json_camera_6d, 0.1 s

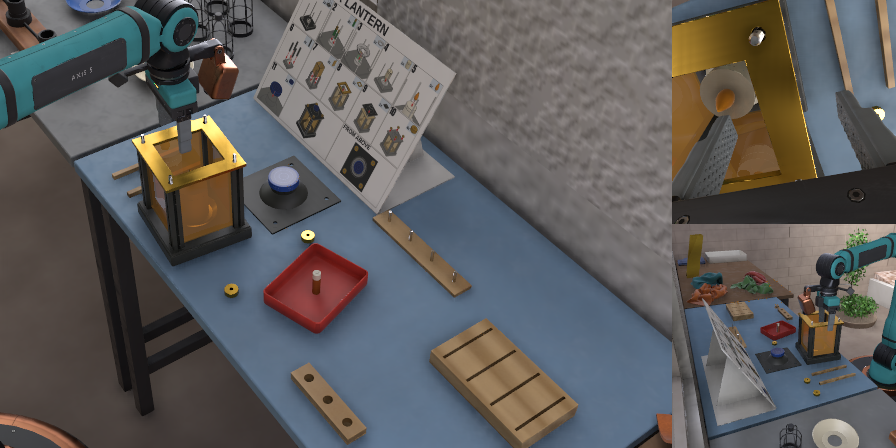R -279 -160 1721, -4 71 70, -50 -62 60, 75. Base. Camera 2105, 4 -71 -70
{"arm": {"position": [-0.279, -0.160, 1.721], "rotation": [-0.862, 0.327, -0.387, -0.505, -0.622, 0.599], "gripper": 0.075}, "base": [0.000, 0.000, 0.000]}

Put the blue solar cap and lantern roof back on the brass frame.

{"arm": {"position": [-0.279, -0.162, 1.719], "rotation": [-0.862, 0.327, -0.387, -0.505, -0.621, 0.600], "gripper": 0.075}, "base": [0.000, 0.000, 0.000]}
